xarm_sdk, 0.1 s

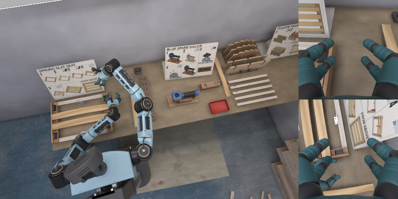R 632 -33 302, 15 57 -81, 97 -24 1, 63, tips 19 -40 131, 19 40 131, -19 40 131, -19 -40 131. L 555 -80 117, 83 -3 -56, -4 -100 0, 50, tips 19 33 131, 19 -33 131, -19 -33 131, -19 33 131. Base. Camera 39 -224 1400, 31 -9 -95, -27 -96 1
right.set_servo_cartesian([631.9, -33.4, 301.9, 179.5, -36.2, 76.5])
right.set_gripper_position(483)
right.move_thumb(18.6, -39.6, 130.6)
right.move_index(18.6, 40.0, 130.8)
right.move_middle(-18.6, 39.8, 130.8)
right.move_ring(-18.6, -39.8, 130.8)
left.set_servo_cartesian([554.6, -80.0, 116.9, -179.7, -56.2, -2.6])
left.set_gripper_position(377)
left.move_thumb(18.6, 33.0, 130.6)
left.move_index(18.6, -32.8, 130.7)
left.move_middle(-18.6, -32.7, 130.7)
left.move_ring(-18.6, 33.1, 130.6)
base.move(0.0, 0.0, 0.0)

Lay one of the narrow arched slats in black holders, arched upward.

right.set_servo_cartesian([632.8, -43.3, 302.9, 179.7, -36.7, 76.3])
right.set_gripper_position(486)
right.move_thumb(18.7, -39.8, 130.6)
right.move_index(18.6, 40.4, 130.8)
right.move_middle(-18.6, 40.7, 130.9)
right.move_ring(-18.6, -40.1, 130.8)
left.set_servo_cartesian([555.5, -88.8, 117.0, -178.8, -56.2, -3.3])
left.set_gripper_position(379)
left.move_thumb(18.6, 33.1, 130.6)
left.move_index(18.6, -32.9, 130.8)
left.move_middle(-18.6, -32.9, 130.7)
left.move_ring(-18.6, 33.2, 130.6)
base.move(-14.9, -45.2, -1.9)
